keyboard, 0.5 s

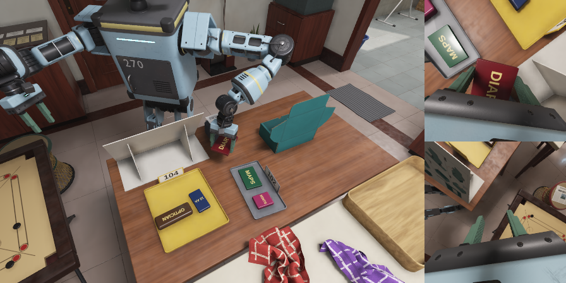R -580 531 591, 23 96 -18, -24 -13 -96, 50. L 30 795 716, -8 98 -19, -91 1 42, 85. Base. Camera 916, -1 73 69, 100 2 0

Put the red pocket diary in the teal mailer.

L> d100 r9 w63 q14 x8
